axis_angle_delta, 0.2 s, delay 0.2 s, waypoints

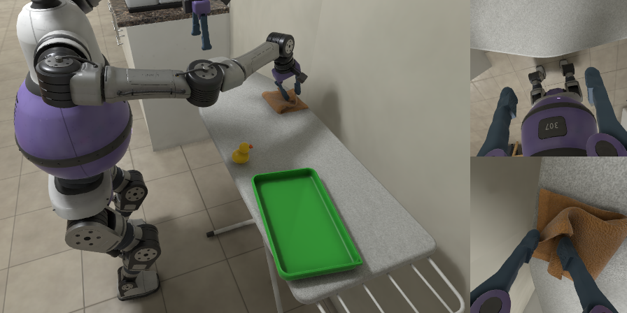R 737 -149 922, 34 5 -94, -94 4 -34, 28. L 441 -60 1132, 0 0 -100, 0 -100 0, 100. Camera 176 -1045 1563, 26 69 -68, 93 -36 0

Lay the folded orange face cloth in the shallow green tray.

right position: -2.5 0.0 3.5; rotation: -0.39 0.92 -0.10 4.1; gripper: 2.8
left position: 0.0 0.0 0.0
